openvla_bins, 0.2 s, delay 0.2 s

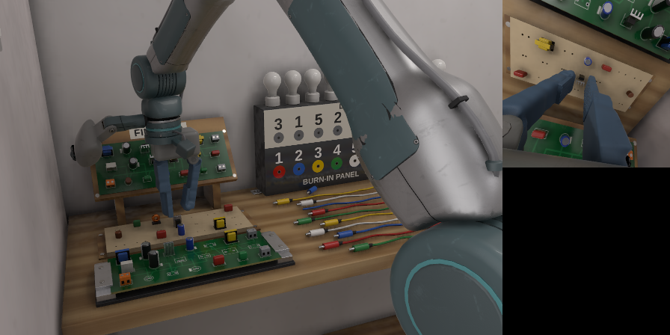R -151 78 874, 4 95 31, -92 16 -36, 20. Base. Camera 398, -3 -95 -32

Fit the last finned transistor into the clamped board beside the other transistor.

128 128 128 128 128 128 57 128 128 128
